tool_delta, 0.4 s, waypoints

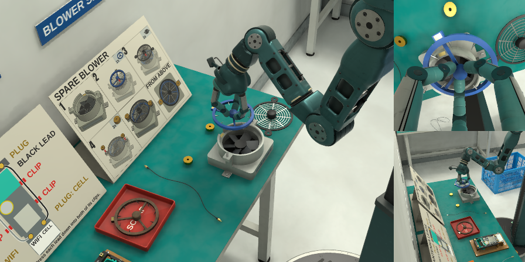R 34 951 1030, -1 100 0, 99 1 10, 16, tips 0 -15 152, 14 8 152, -15 9 152. Camera 1076, -5 70 71, 100 7 0

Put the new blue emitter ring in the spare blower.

R457511511499499507485t500512494i485492491m515491492
